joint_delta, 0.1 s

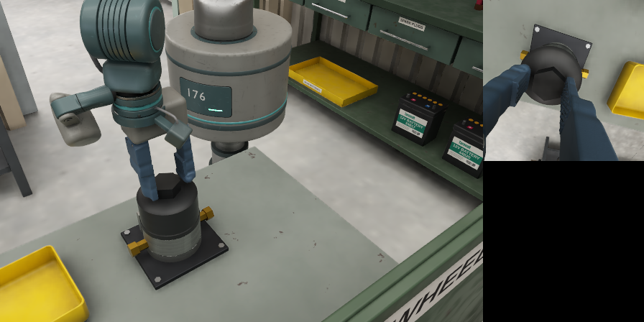R joints -13 40 92 0 48 136, 612 133 143, -1 0 -100, 84 -54 -1, 46. Torso joints 258. Base. Camera 998 423 567, -73 -28 -62, -36 93 1

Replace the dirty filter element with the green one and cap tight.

R500502503500495500500 B500500500
